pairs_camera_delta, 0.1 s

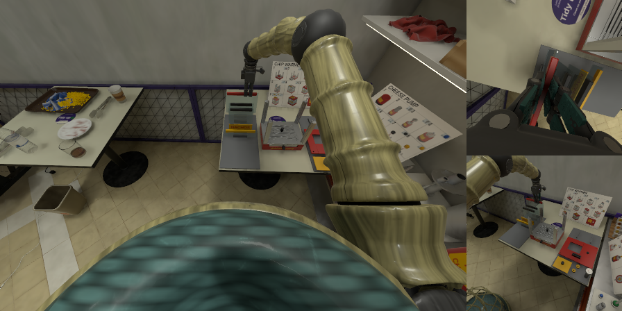R 92 -387 968, 0 57 82, -4 82 -57, 11. Base. Camera 767, 0 -58 -81

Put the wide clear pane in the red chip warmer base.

position x=+15 y=-27 z=-47 rotation rx=+0.0 ry=-0.1 rz=+0.1 grip=-11 | base forward=+0 left=+0 turn_left=+0.0
